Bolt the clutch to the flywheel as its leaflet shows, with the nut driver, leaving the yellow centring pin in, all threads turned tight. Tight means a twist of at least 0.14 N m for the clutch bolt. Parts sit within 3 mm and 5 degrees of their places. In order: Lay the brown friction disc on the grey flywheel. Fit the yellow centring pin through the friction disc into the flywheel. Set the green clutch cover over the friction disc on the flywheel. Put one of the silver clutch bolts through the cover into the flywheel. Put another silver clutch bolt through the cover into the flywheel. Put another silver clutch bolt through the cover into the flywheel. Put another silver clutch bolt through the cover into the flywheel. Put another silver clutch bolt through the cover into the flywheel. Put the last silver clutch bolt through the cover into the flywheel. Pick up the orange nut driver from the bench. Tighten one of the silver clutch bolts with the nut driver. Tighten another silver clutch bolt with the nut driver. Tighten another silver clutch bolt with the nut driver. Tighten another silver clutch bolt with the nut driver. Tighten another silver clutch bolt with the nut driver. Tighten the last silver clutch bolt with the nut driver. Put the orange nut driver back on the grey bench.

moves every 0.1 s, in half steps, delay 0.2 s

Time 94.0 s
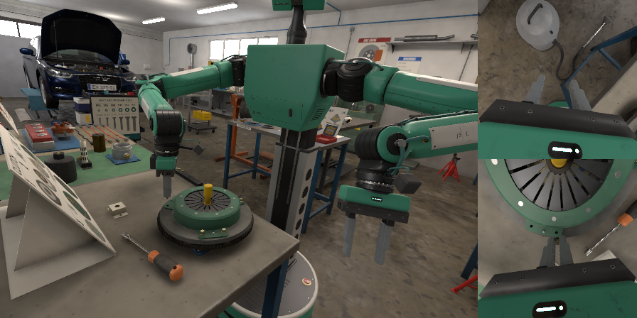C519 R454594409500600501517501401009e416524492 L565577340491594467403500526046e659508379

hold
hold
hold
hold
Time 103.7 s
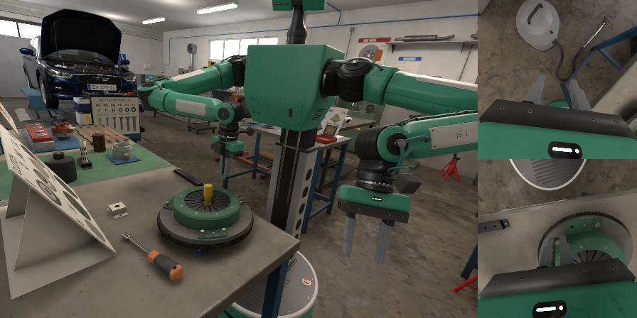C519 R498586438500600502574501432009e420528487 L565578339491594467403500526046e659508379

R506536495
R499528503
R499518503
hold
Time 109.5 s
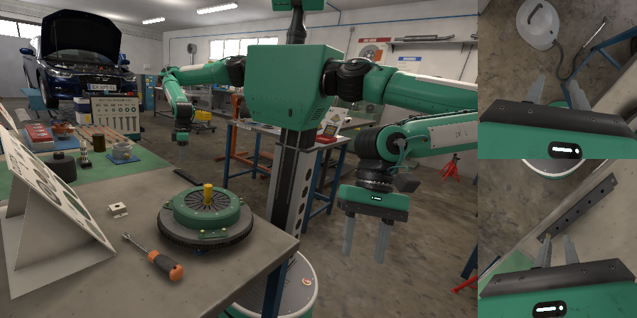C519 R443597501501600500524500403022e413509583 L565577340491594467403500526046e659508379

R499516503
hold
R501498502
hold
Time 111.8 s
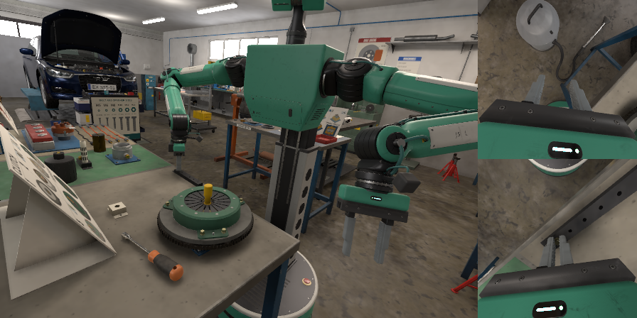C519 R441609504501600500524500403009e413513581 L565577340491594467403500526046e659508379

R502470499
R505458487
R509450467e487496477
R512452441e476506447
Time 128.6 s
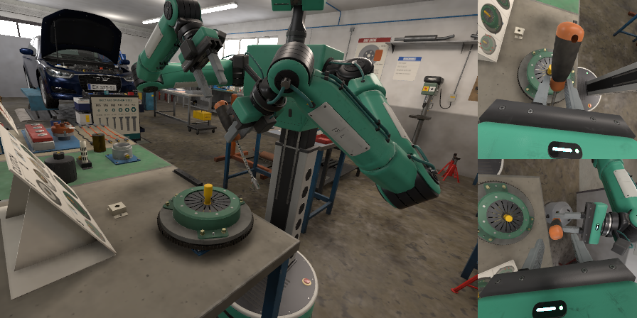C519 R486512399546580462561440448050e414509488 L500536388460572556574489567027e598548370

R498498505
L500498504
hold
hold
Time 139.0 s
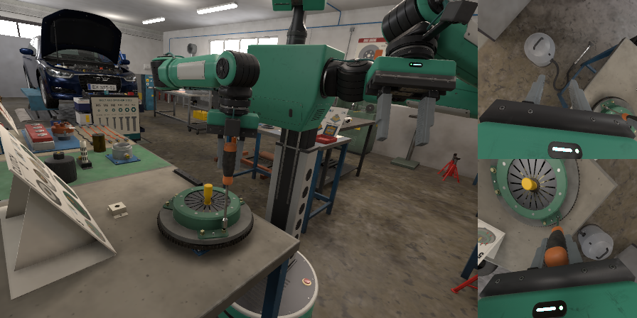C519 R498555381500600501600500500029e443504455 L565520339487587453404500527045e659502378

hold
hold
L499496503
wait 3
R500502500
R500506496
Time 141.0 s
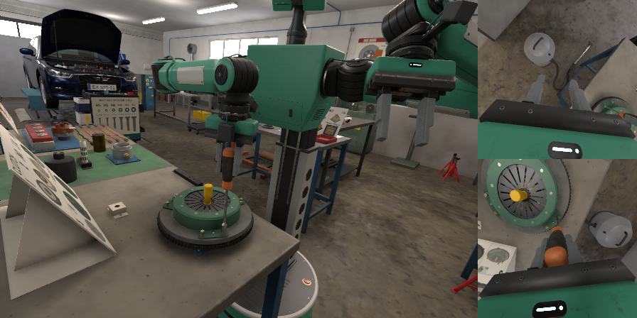C519 R498558380500600501586500449029e444507455 L565520338487587453404500526045e659502378

R503494507497606499500e503518501
R503496505499608498500
R503498505499608498500
R504498505499606498500
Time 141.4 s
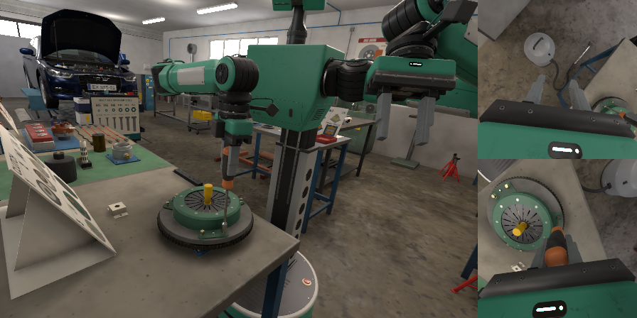C519 R498557381500600501513501401029e444509456 L565519339487587453404500526045e659501378

R504498505497608499500
R504498505497608499500
R503498503497608499500e508522498
R503498501497608499500
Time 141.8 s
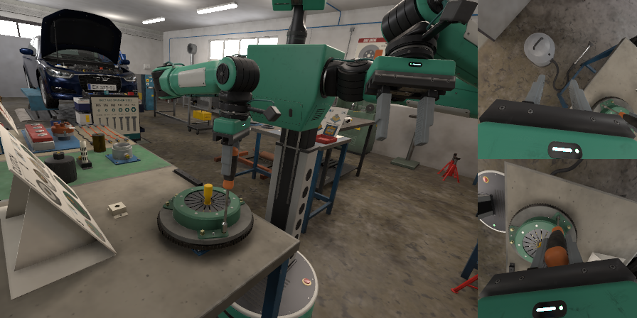C519 R499558382500600500437500422029e444512456 L565520339487587453404500526045e659501378

R504498500497608499500
R503498501497610499500
R503498501497606499500
R502498499497606499500e505498496
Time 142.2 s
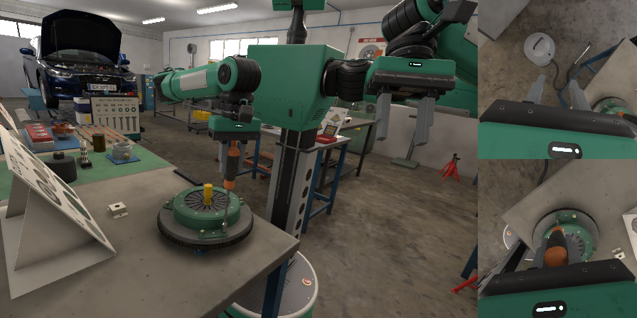C519 R499558381500600500402500482029e446516455 L565520339487587453404500526045e659502378

R502498499497608499500
R502498499497608499500
R502498499497606499500
R499498498497608499500e503494497
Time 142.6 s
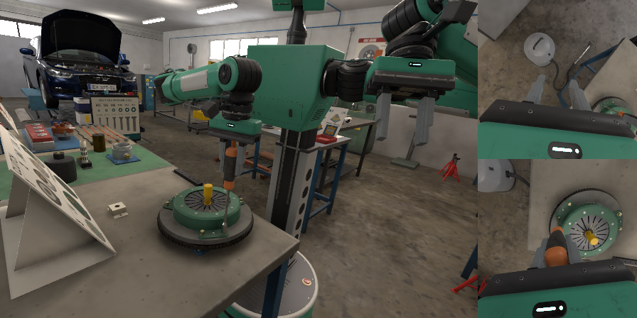C519 R500558381499600500426499567029e447516455 L565520339487587453404500526045e659502378

R499498498497606499500e497484499
R497496499497608499500
R498496501497608499500
R496496502497608499500
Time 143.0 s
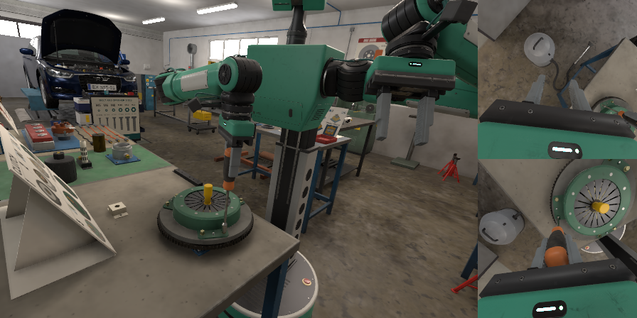C519 R499558380499600501497499600029e447516454 L565520339487587453404500526045e659502378

R496496502497600499500
R499492503497562499500
R501488502
R501486502
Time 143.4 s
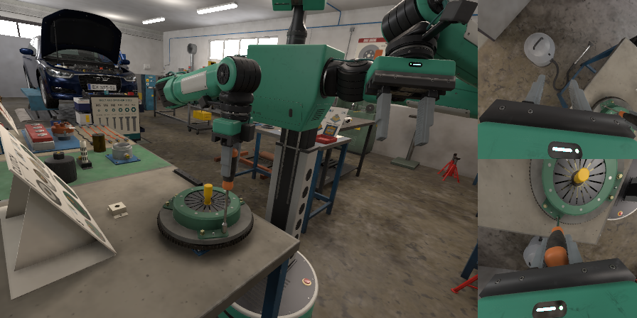C519 R499557380499600501551500586029e448518455 L565520339487587453404500526045e659502378

R501486502498494501500
R500492504500458500500
R503496505502418499500
R502496504500398500500
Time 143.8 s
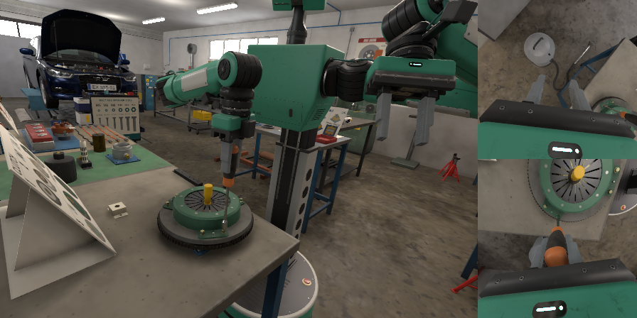C519 R499555380499600500541500591029e448517454 L565520339487587453404500526045e659502378

R503498505500396500500
R503498505500396500500
R501498506500398500500
R501496506500396500500
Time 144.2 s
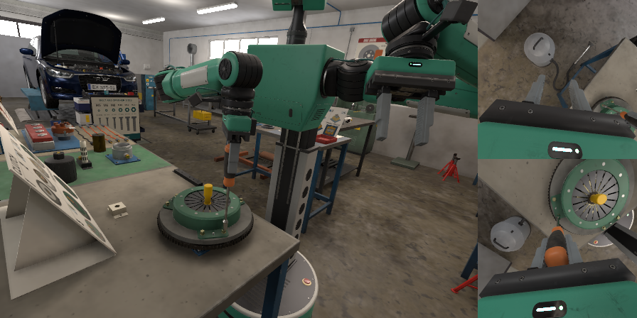C519 R499555380500600500465500594029e446513454 L565520339487587453404500526045e659502378

R501496506500396500500e499490498
R501496506500398500500
R499498507500396500500
R499498507500396500500
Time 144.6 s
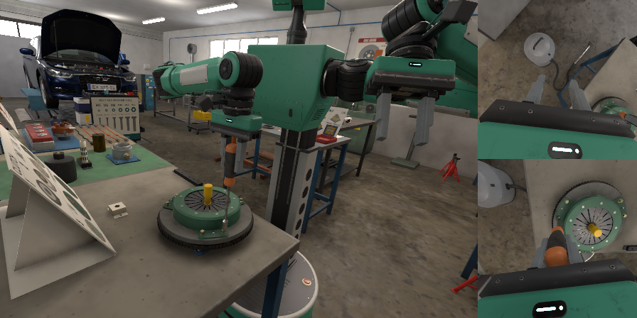C519 R500555381500600499409500542029e445510455 L565520339487587453404500526045e659502378

R499498507500396500500
R496496506500396500500
R495496504502396499500
R497498503502398499500
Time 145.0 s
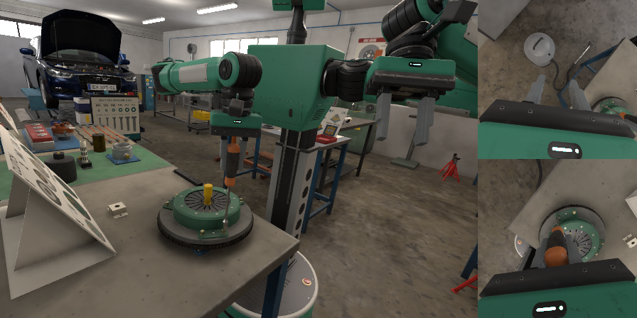C519 R499555381500600499410500457029e443507455 L565520339487587453404500526045e659502378

R497498503500396500500e500496500
R497496503500396500500
R497496503500396500500
R497496503500396500500
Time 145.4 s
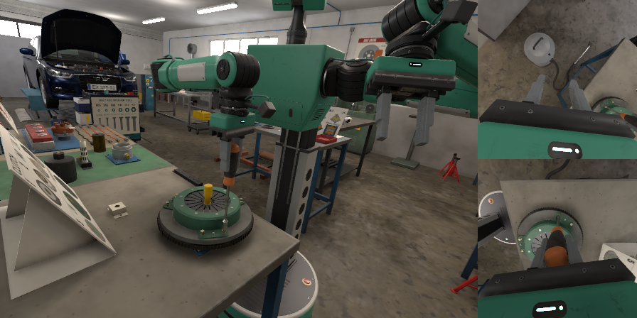C519 R499555381501600500457500410029e443506456 L565520339487587453404500526045e659502378

R496498502500396500500
R496498502500396500500
R498498501500396500500
R498496501501396502500
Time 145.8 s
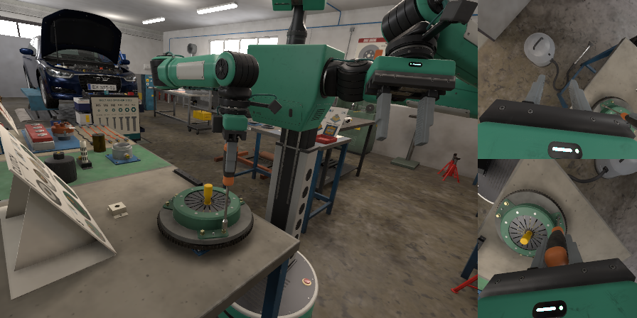C519 R498555381501600500534500406029e443503456 L565520339487587453404500526045e659502378

R500496500501396502500
R500498500502396499500
R500498500502400499500e508502494
R500498500500418500500
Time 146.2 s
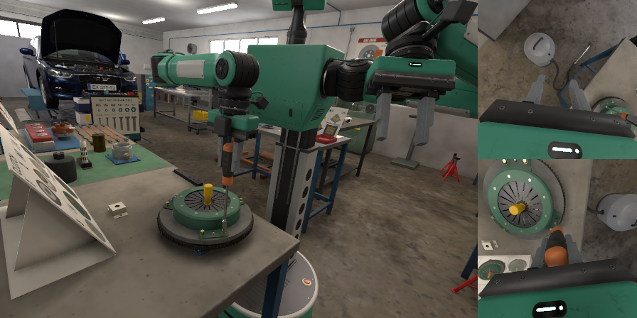C519 R498555381500600501591500457029e443501455 L565520339487587453404500526045e659502378

R500498500500440500500
R499496503500468500500
R500496504500488500500
hold
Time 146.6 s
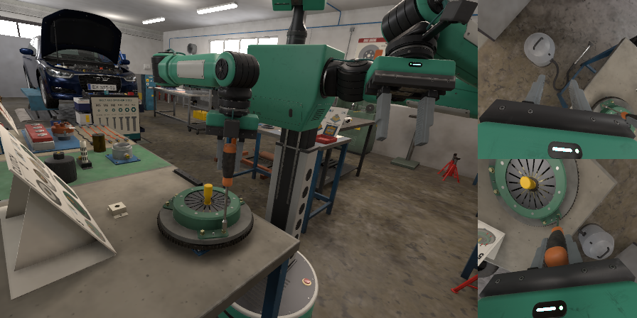C519 R498555380500600501600500502029e444501455 L565520339487587453404500526045e659502378

hold
R501500502
R500504500
R501508502
R499510503
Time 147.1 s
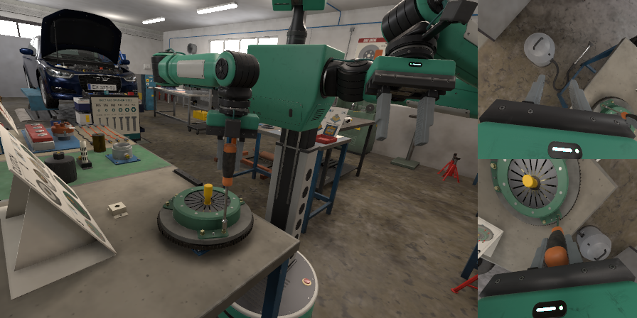C519 R498556380500600501600500503029e444502454 L565520339487587453404500526045e659502378

R500508504
hold
hold
hold
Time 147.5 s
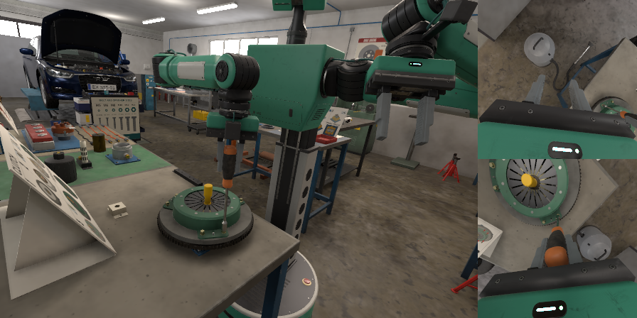C519 R498556380500600501600500503029e444502454 L565519339487587453404500526045e659502378

R499500503
R499494503
hold
R498496505
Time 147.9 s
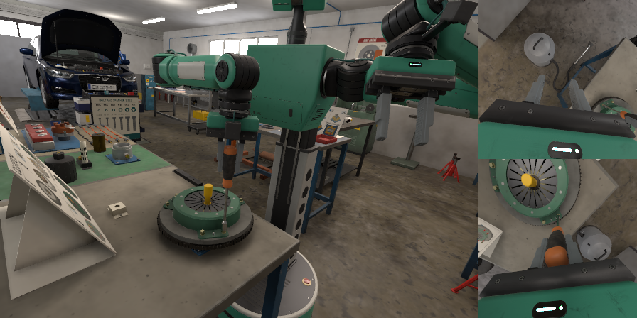C519 R498556380500600501600500503029e444502454 L565520338487587453404500526045e659502378

R499502507
R500504504498506501500
R500504504500534500500
R499504503500552500500
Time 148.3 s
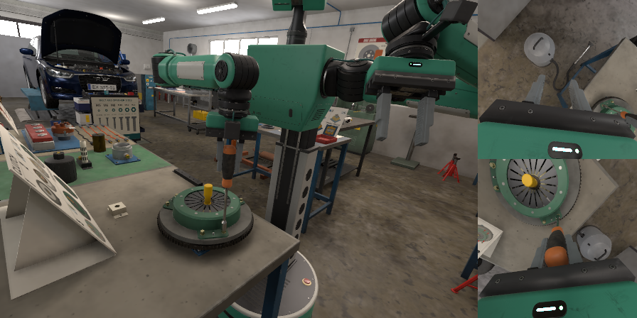C519 R498556380500600501600500503029e444502455 L565519339487587453404500526045e659502378

R499504503500510500500
R501504502500454500500
R501504502500426500500
R501504502500432500500
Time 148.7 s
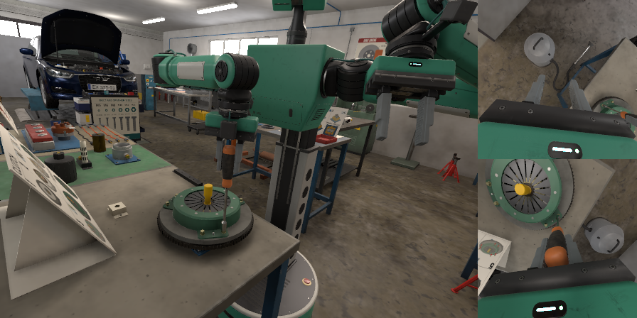C519 R498556380500600501600500491029e444502455 L565520339487587453404500526045e659502378

R501504502500486500500
R499504503500540500500
R498506505498540501500
R500508504497518499500
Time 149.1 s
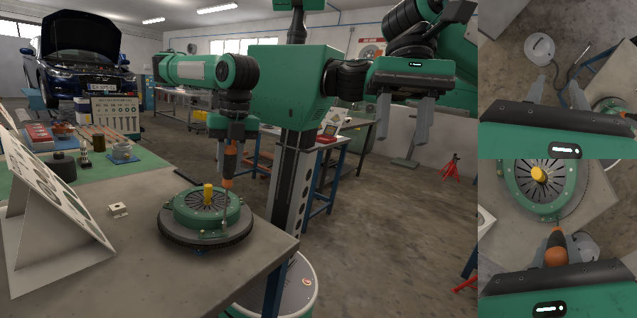C519 R498556380499600501599500516029e444501454 L565520339487587453404500526045e659502378

R499508503
hold
R499508503500500500500
hold
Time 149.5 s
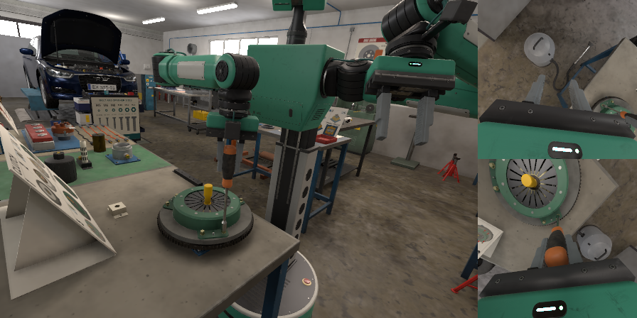C519 R498556380500600501600500503029e444501455 L565519339487587453404500526045e659502378

hold
R499500503
R499494503
R500494504
R501496506
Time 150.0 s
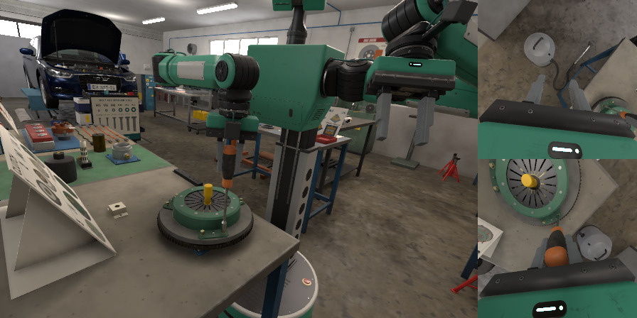C519 R498556380500600501600500503029e444501455 L565520339487587453404500526045e659502378

R501502506
R500506504500506500500
R500504504500532500500
R498500505500552500500
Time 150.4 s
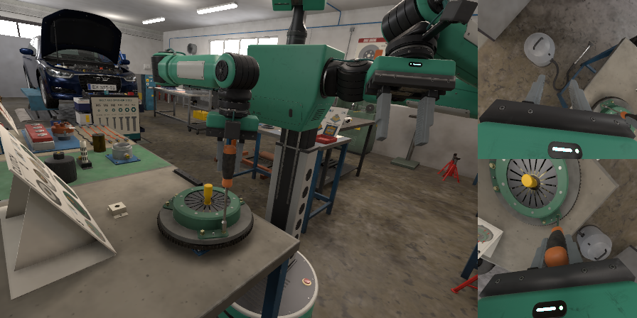C519 R498557380500600501600500503029e443502455 L565519339487587453404500526045e659502378

R499498503500510500500
R501498502500454500500
R501496502501426502500e505502497
R501496502501432502500 Le502498499
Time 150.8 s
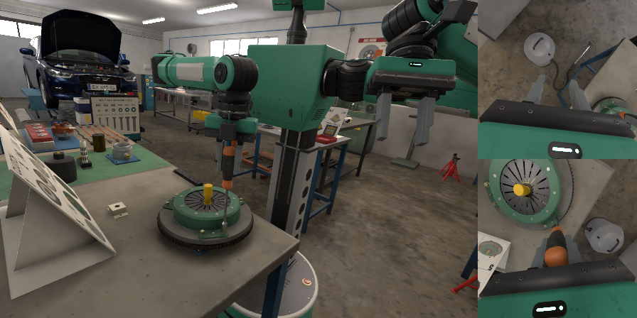C519 R498557380500600501600500491029e443502455 L565520339487587453404500526045e659502378

R499496503500488500500
R498498505498540501500
R498500505498540501500
R499500503500518500500
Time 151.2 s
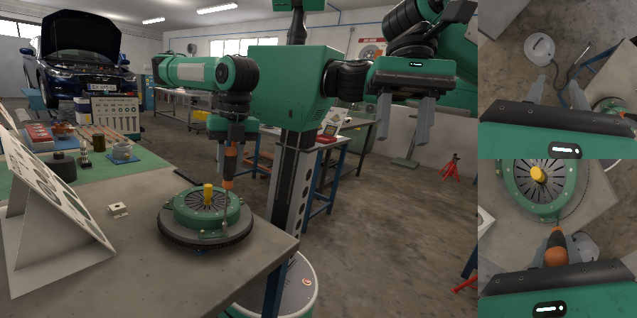C519 R498557380500600501599500511029e443502455 L565519339487587453404500526045e659501378

R499500503
hold
hold
hold
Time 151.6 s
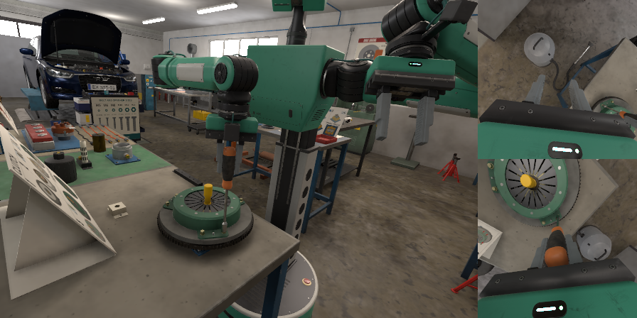C519 R498558380500600501600500503029e443503455 L565520339487587453404500526045e659501378

R500498504498544501500
R500498504498590501500
R500498504500606500500
R500498504500606500500
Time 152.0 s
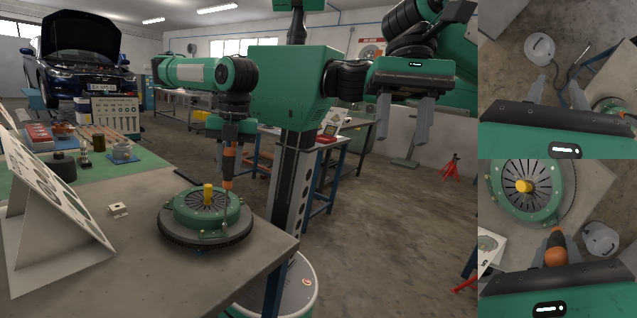C519 R498558381500600501592500461029e443503455 L565520339487587453404500526045e659501378

R503498505498608501500
R503498505498608501500e503516501
R503498505497608499500
R503498505497608499500
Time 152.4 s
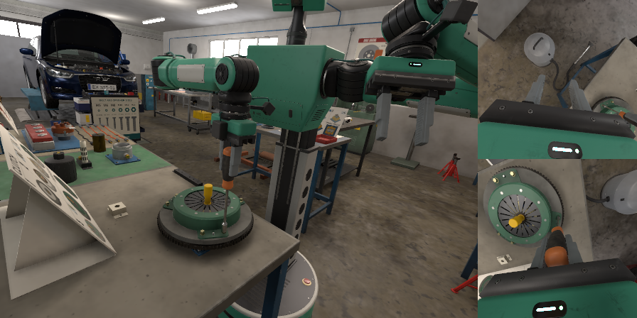C519 R498558381500600501544501410029e443505455 L565520339487587453404500526045e659501378

R503498505497610499500
R503498503497608499500
R503498503497608499500
R503498503497608499500
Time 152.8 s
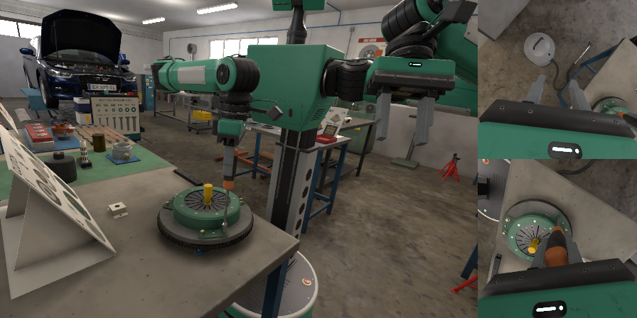C519 R499558381500600501456501410029e443507455 L565520339487587453404500527045e659501378

R503498503497606499500
R503498501497608499500
R503498501497608499500e506520499
R502498499497608499500
